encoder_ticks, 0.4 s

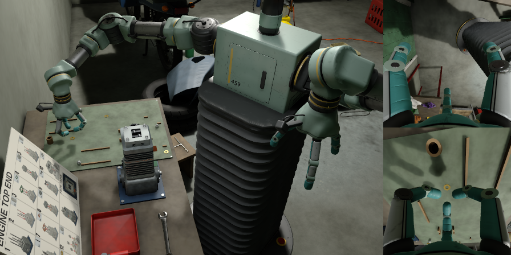R joints 72 75 -94 80 -114 81 -33, 420 -567 37, 0 1 -100, -97 -26 0, 24, tips 0 -21 132, 17 10 132, -17 10 132. L joints 126 63 -91 123 -109 135 -76, 339 300 387, 0 0 -100, 0 -100 0, 142, tips 0 82 147, 71 -41 147, -71 -41 147. Torso joints 380. Base. Camera 993 471 971, -61 -47 -63, -63 77 3
2870,2901,977,2958,755,2966,1674,24,0,-21,132,17,10,132,-17,10,132,3478,2761,1014,3444,808,3582,1188,142,0,82,147,71,-41,147,-71,-41,147,380,0,0,2048

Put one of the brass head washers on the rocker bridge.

2856,2896,978,2952,760,2947,1681,25,0,-21,132,18,10,132,-18,10,132,3478,2761,1014,3444,808,3582,1188,142,0,82,147,71,-41,147,-71,-41,147,380,0,0,2048
